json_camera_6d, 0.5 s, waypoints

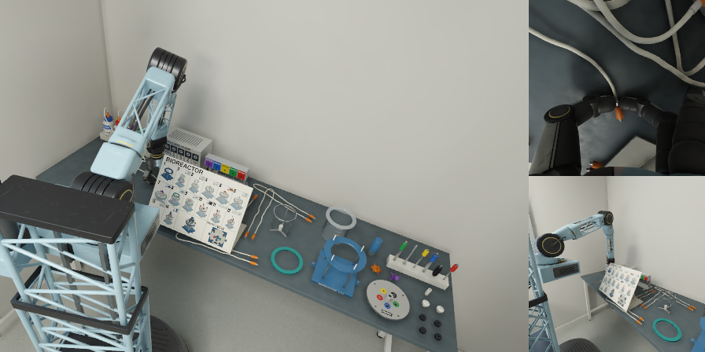R -530 40 1750, -12 76 64, 97 -4 23, 3, tips 0 -13 157, 30 119 162, 0 13 161, -30 125 157. Base. Camera 2015, 17 -76 -62
{"arm": {"position": [-0.530, 0.040, 1.750], "rotation": [-0.204, -0.646, 0.736, 0.972, -0.045, 0.230], "gripper": 0.003, "thumb": [0.000, -0.013, 0.157], "index": [0.030, 0.119, 0.162], "middle": [0.000, 0.013, 0.161], "ring": [-0.030, 0.125, 0.157]}, "base": [0.000, 0.000, 0.000]}

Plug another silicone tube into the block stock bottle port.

{"arm": {"position": [-0.529, 0.043, 1.751], "rotation": [-0.209, -0.645, 0.735, 0.971, -0.051, 0.232], "gripper": 0.000, "thumb": [0.000, -0.008, 0.155], "index": [0.030, 0.112, 0.167], "middle": [0.000, 0.000, 0.154], "ring": [-0.030, 0.117, 0.164]}, "base": [0.000, 0.000, 0.000]}
